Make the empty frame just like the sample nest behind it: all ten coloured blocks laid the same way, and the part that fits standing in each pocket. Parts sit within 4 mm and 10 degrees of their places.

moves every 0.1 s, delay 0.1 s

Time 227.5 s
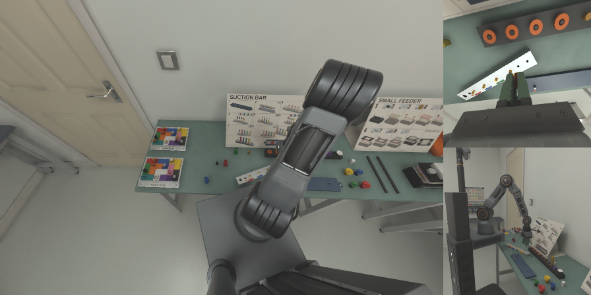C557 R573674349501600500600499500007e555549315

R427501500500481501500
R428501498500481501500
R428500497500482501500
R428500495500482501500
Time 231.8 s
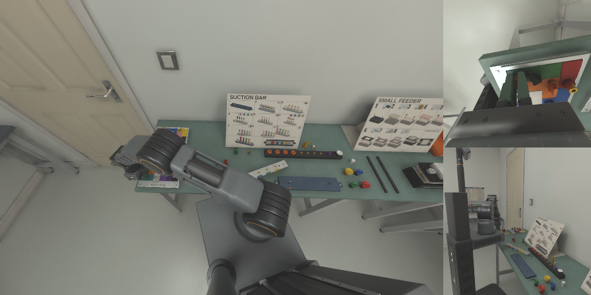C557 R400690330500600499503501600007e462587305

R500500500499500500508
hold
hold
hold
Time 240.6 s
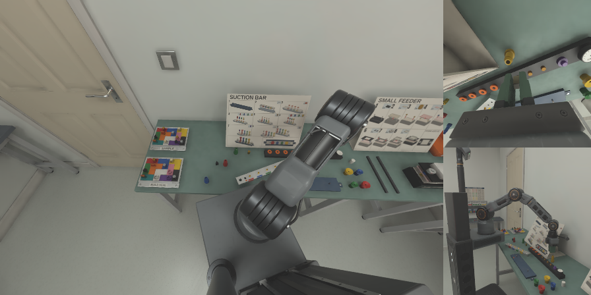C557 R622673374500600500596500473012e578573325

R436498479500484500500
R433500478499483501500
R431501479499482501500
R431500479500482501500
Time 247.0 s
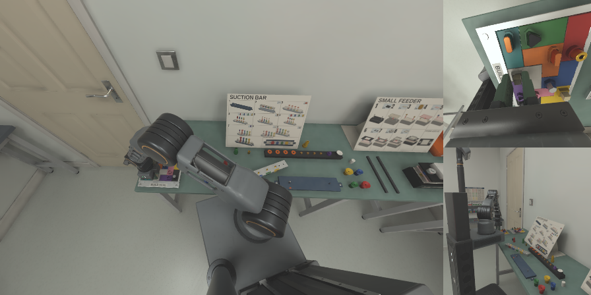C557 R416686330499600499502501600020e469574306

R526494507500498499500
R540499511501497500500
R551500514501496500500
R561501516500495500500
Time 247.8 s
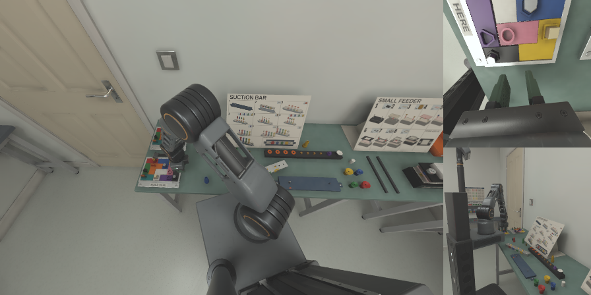C557 R453683340499600499491501600031e486560313

R567503518501494500500
R561503516501495500500
R553503515500496499500
R539502511500497499500
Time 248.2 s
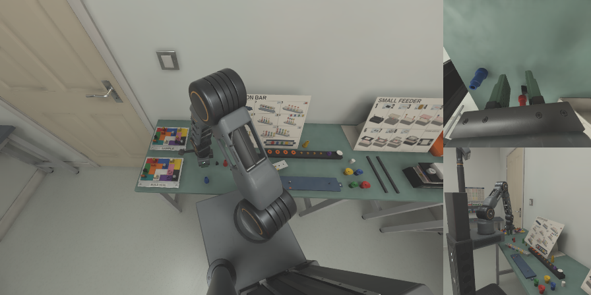C557 R481685347499600500483500599031e499556321

R528502508501498499500
R515501505
R507500503500499499500
hold
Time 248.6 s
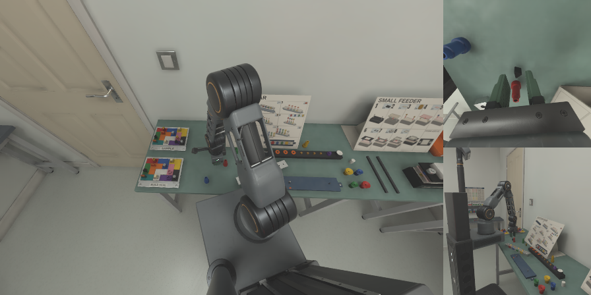C557 R493685350500600500480500598031e506556325

hold
hold
hold
hold
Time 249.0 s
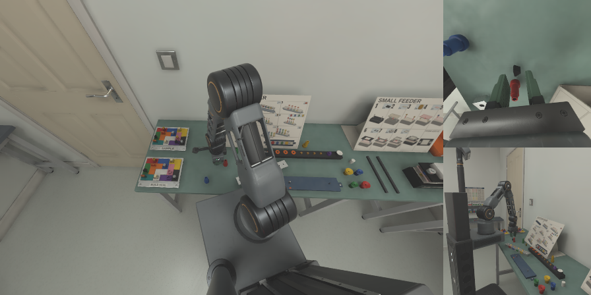C557 R494685351500600500479500598031e507556325

R500503500
R500506500
R500510500
R500513500
R500514500
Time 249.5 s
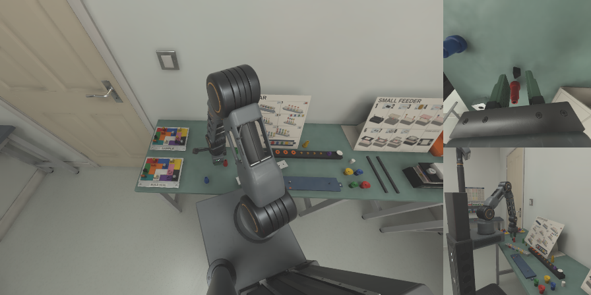C557 R494688351500600500479500598031e506557326

R500512500
R500509500
R500506500
hold
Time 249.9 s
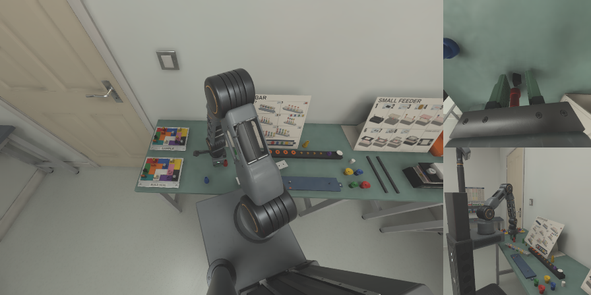C557 R494693351500600500479500598031e504561330

hold
R501500500500500500469
hold
R500500500
hold
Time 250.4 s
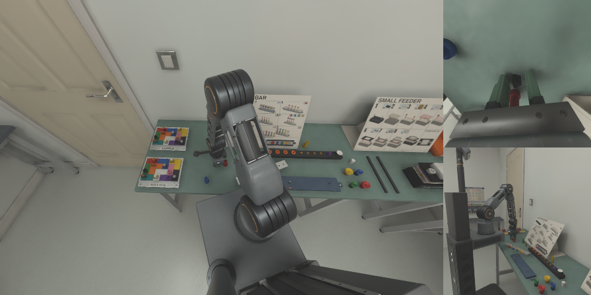C557 R494694351500600500479500598029e504562330

hold
hold
hold
hold
R500498500
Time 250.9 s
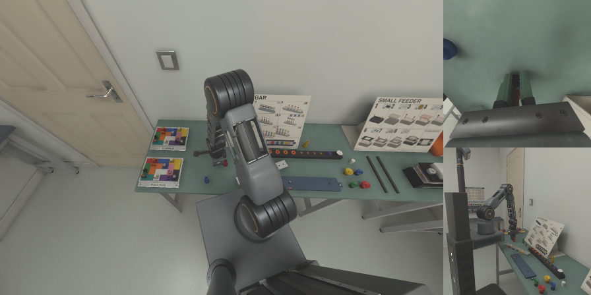C557 R494694351500600500479500598014e504562330

R499494499
R494487497500501500500
R486481495500502500500
R474478491500503500500
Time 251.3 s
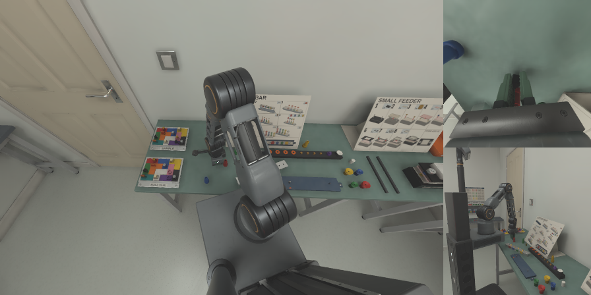C557 R492690350500600500480500598014e504560328

R462478486499504500500
R450483482499506500500
R441489479499507500500
R435495476499507501500
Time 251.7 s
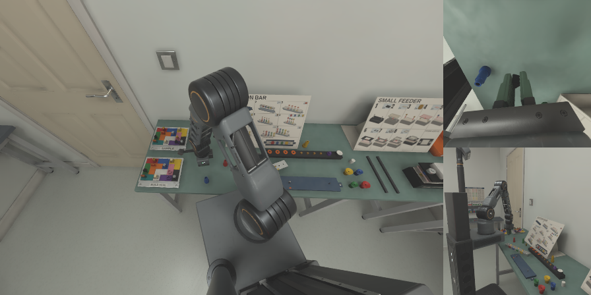C557 R475682344501600500487500599014e498554318

R434498475499508501500
R437500477499508501500
R441500479500507501500
R452501483500506501500
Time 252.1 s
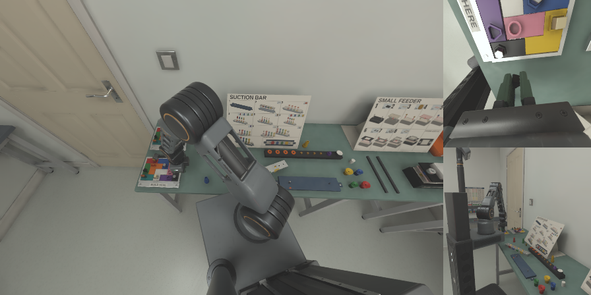C557 R448681334501600499498501600014e485558310

R464502486499504501500
R477506492499503501500
R487510496
R495511499
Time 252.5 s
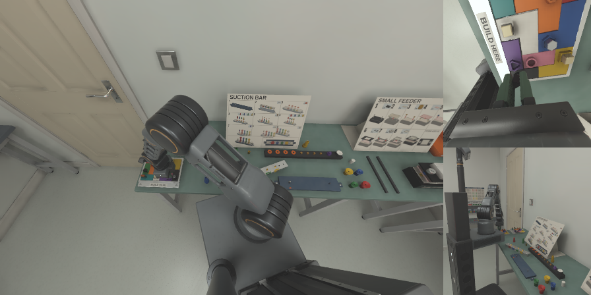C557 R435683329500600499504501600014e478562306

R498508500
R500505500
hold
hold
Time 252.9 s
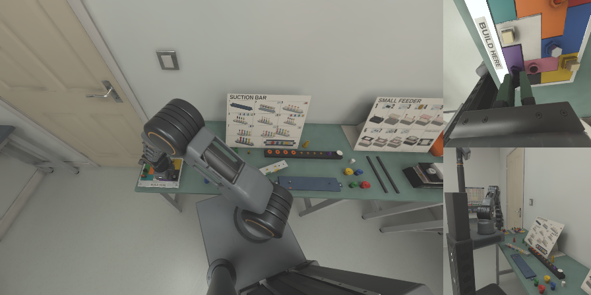C557 R434686329500600499504501600014e476565306

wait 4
R500501500
R499503500
R498504500
R497504501
R498504501
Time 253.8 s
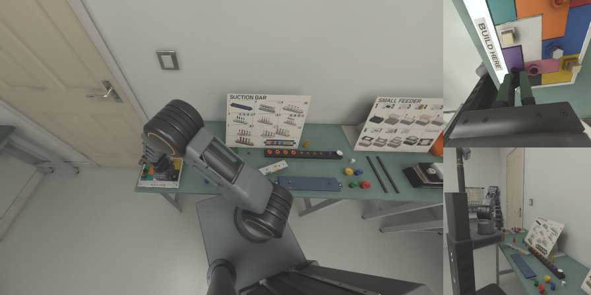C557 R433687329500600499504501600014e475566307

R498504501
R499503500
R500503500
R501504500
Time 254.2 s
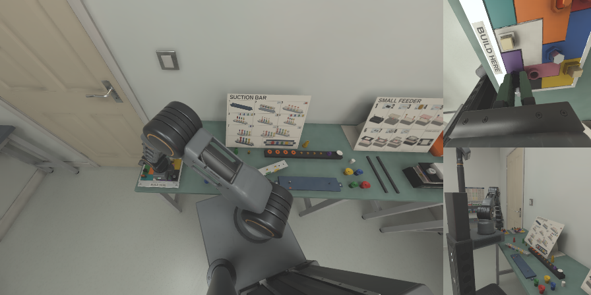C557 R433688329500600499504501600014e474568307

R501504500
hold
hold
R500500500500500500510
R500499500500500500508
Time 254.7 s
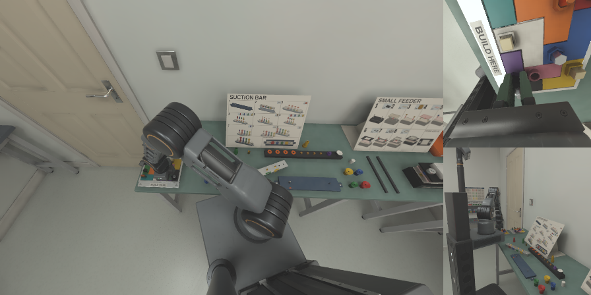C557 R433689329500600499504501600014e474568307

hold
hold
hold
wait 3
R500497500
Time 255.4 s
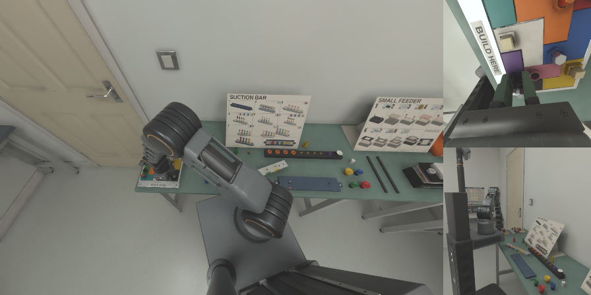C557 R433689329500600499504501600022e474568307

R501493500500500500509
R503485500500501500500
R506479502500502500500
R514478506500506500500
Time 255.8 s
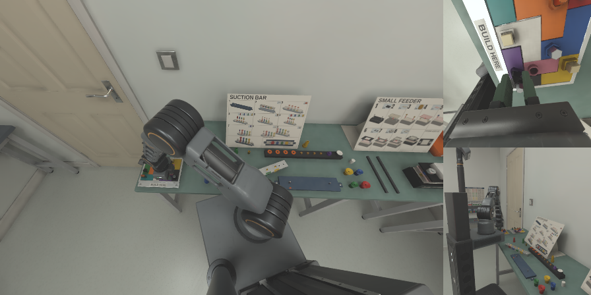C557 R434685329499600499505501600025e475566307

R525482510500511500500
R539490514500516500500
R550497518500521500500
R559500522500525499500
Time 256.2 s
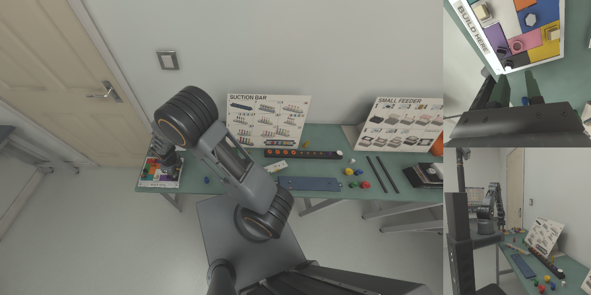C557 R446679334499600499522501597031e483558307

R565500524500527499500
R567500524500528500500
R567500524501529500500
R568500525500529499500
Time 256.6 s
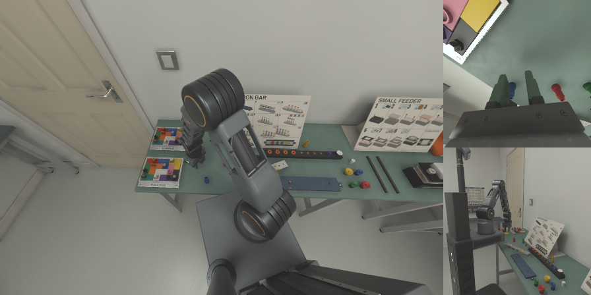C557 R473679344499600499559501581031e496553314

R567500525500528499500
R567500525500528499500
R568500525500528499500
R568500525500528499500
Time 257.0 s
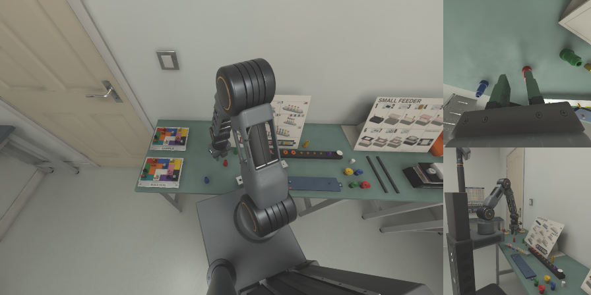C557 R501679354499600500586501551031e512551321

R566501524500528499500
R562503523501526498500
R555506520501523498500
R543511516500518499500
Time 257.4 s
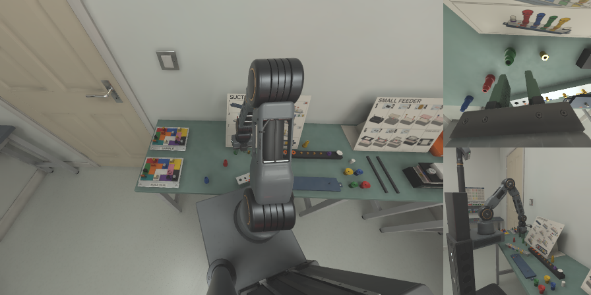C557 R527679363499600500599501514031e527552327

R531515512500513500500
R518514508500508499500
R509509504
R503504502
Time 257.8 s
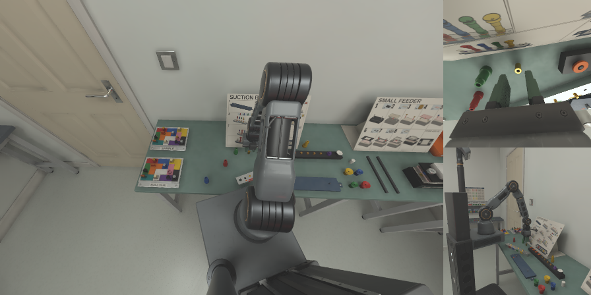C557 R539685368500600500600500497031e535557332

hold
hold
hold
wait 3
R500503500
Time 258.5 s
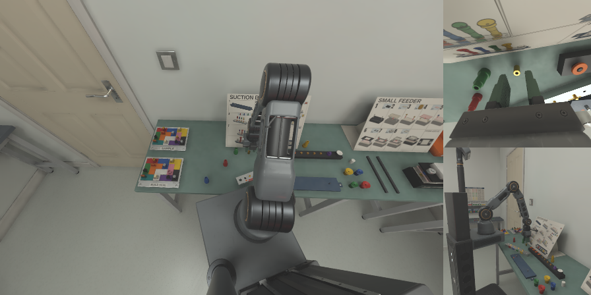C557 R539685368500600500600500497031e536558333

R500506500499501500500
R500510500
R499513500
R500513500
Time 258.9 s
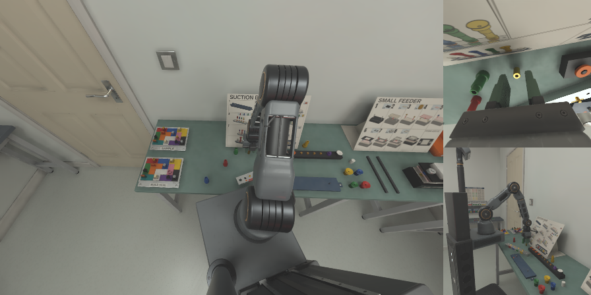C557 R539688368500600499600500496031e536560334

R500512500
R500509500
R500506500
R500503500
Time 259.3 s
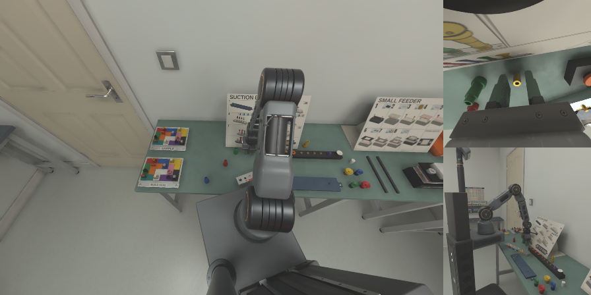C557 R539693368500600499600500496031e536564337

hold
hold
R500499500500500501470
hold
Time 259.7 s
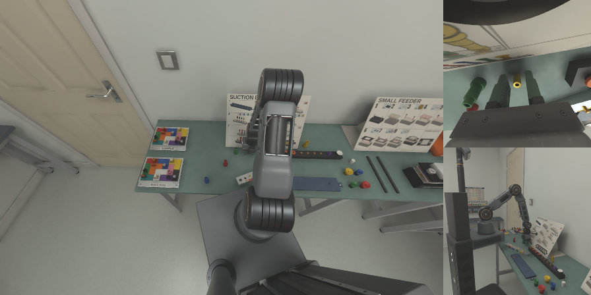C557 R539694368500600499600500497031e536564338

R500500500500500500500
hold
hold
hold
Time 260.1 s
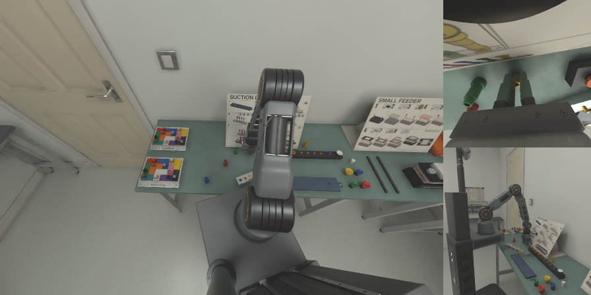C557 R539693368500600499600500496013e536564338

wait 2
R500497500
R500493500
R498484499
R495476498
